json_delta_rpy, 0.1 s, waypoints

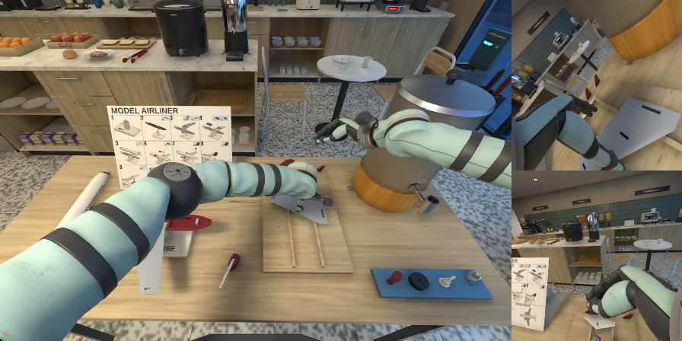R 567 -168 283, 13 76 -64, 99 -17 0, 0, tips 12 35 103, 18 42 105, 3 41 105. L 536 -147 76, 0 0 -100, -95 30 0, 81, tips 13 10 104, 18 -88 105, 3 -89 105. Base. Head 0 42. Camera 106 -2 631, 70 0 -71, 0 -100 0

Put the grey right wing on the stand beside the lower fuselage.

{"right": {"position": {"x": -0.4, "y": -1.2, "z": -0.2}, "rotation": {"roll": 0.0, "pitch": -0.1, "yaw": 0.5}, "thumb": {"thumb_x": 0.6, "thumb_y": 2.8, "thumb_z": -0.5}, "index": {"index_x": -0.1, "index_y": -2.7, "index_z": -0.4}, "middle": {"middle_x": -0.2, "middle_y": -0.8, "middle_z": 0.0}}, "left": {"position": {"x": -0.3, "y": -1.4, "z": -22.5}, "thumb": {"thumb_x": 0.0, "thumb_y": 0.1, "thumb_z": 0.2}, "index": {"index_x": 0.0, "index_y": 0.0, "index_z": -0.4}, "middle": {"middle_x": 0.0, "middle_y": -0.3, "middle_z": -0.1}}, "base": {"forward": 0.0, "left": -0.1, "turn_left": 0.0}, "head": {"pan": 0.5, "tilt": -0.7}}
